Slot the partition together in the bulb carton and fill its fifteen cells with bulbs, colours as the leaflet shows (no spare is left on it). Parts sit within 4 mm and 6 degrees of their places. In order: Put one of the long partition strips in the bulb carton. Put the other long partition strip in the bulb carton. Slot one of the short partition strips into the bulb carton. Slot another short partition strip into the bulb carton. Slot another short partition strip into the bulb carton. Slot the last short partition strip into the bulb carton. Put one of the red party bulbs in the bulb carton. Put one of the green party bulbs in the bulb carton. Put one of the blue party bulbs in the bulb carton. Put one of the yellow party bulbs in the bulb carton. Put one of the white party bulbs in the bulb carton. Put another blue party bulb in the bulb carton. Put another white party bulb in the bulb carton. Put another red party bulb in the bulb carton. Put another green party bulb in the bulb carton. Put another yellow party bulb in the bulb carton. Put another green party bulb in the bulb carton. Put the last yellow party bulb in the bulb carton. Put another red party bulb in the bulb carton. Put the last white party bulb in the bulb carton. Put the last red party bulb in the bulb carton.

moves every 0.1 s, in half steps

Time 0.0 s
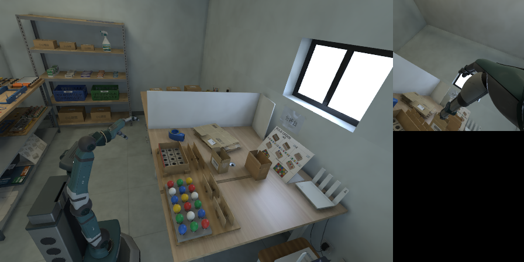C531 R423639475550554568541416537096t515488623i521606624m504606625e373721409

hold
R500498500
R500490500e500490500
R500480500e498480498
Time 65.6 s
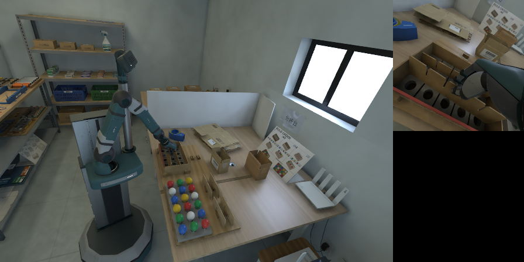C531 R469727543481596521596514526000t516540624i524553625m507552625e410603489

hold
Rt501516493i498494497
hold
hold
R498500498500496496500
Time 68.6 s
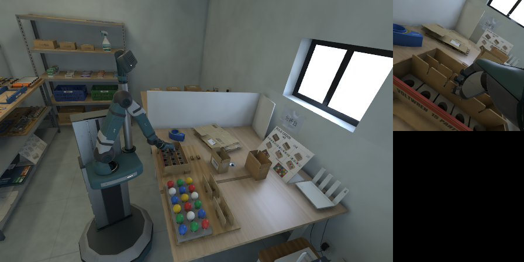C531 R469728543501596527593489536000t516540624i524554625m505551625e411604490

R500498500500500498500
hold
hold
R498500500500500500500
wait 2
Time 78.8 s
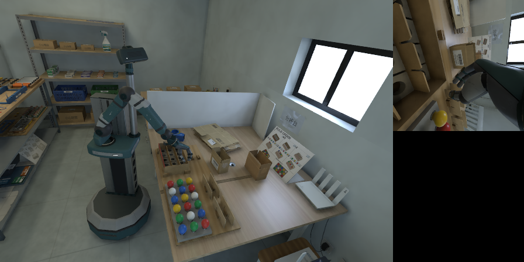C531 R503719515530581449586500551019t516530624i524563625m506564625e403612531

R500500500 B465502458
B475502469
R500500500 B485501482
R500500500
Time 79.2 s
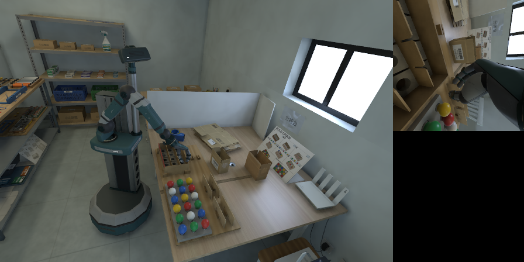C531 R500719513526581447590500544019t516530624i524563625m506564625e401612538

R501500502
hold
hold
hold
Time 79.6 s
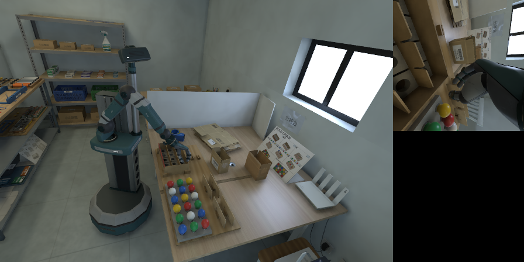C531 R500719513526581447590500544019t516530624i524563625m506564625e402612538

R512500489500502500500 B500500500
R525502477500504500500
R544504461500506500500
R559504448500506500500
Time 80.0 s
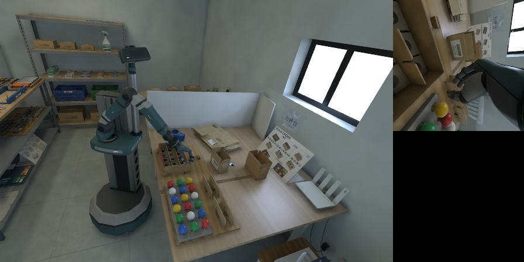C531 R507720507524581447591500541019t516530624i524563625m506564625e405615536

R571504437500508500500
R575506432500508500500
R576506431499508498500
R577504433499506498500
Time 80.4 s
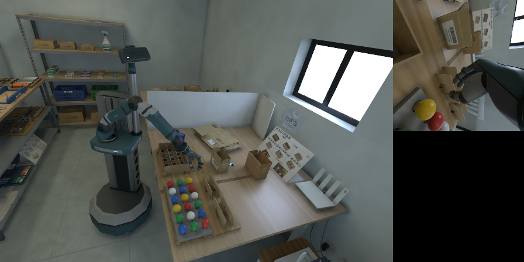C531 R523721493521581445593500536019t516530624i524563625m506564625e415625530

R572504436499506498500
R568508440499506498500
R561518444
R552526453499504498500
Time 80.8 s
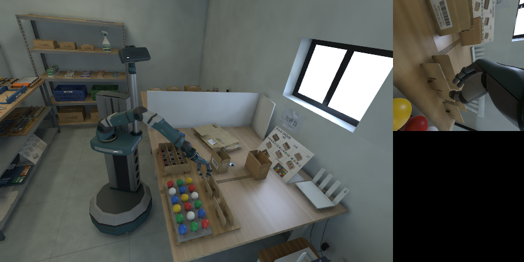C531 R537724480518581444595501532019t516530624i524563625m506564625e424640524

R540526467
R527520479499502498500
R514512488
hold
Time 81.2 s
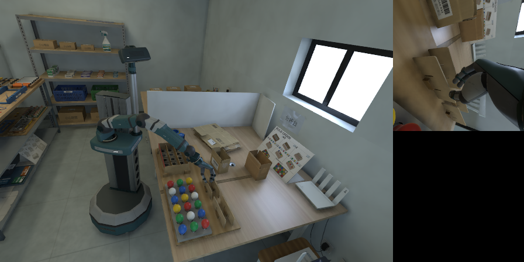C531 R542727476518581444595500531019t516530624i524563625m506564625e428650521

hold
hold
hold
R499514498
R498530497501502502500
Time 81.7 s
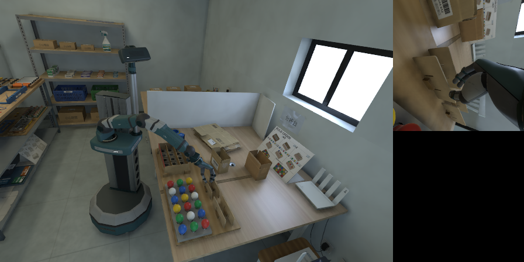C531 R542728476518581444595500531019t516530624i524563625m506564625e428651521

R498536497
R499532498
R498520501
R500506500
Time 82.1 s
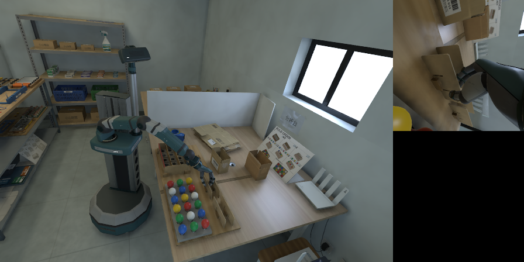C531 R541735476517581444595500531019t516530624i524563625m506564625e430654521

hold
Rt499504500i500496500m500496500
hold
Ri500496500m500496500
